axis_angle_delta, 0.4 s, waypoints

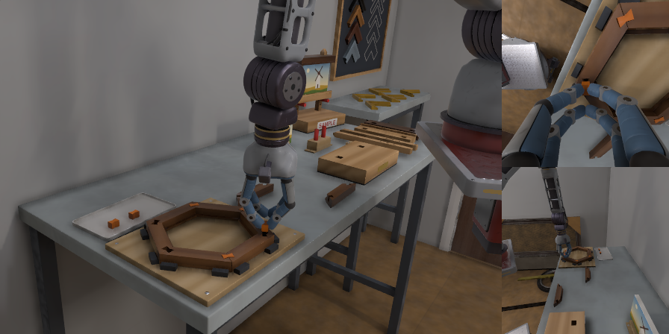R 576 92 883, 0 -9 -100, 100 0 0, 3, tips 18 -8 147, 18 10 147, -18 6 145, -18 -6 146. Base. Camera 527 835 1252, 11 -93 -35, -99 -13 5

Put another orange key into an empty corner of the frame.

position: 0.0 0.0 -0.5; gripper: 0.0; thumb: 0.0 0.9 -0.4; index: 0.0 -1.5 -0.6; middle: 0.0 -1.1 -0.5; ring: 0.0 1.1 -0.5
base: 0.0 0.0 0.0
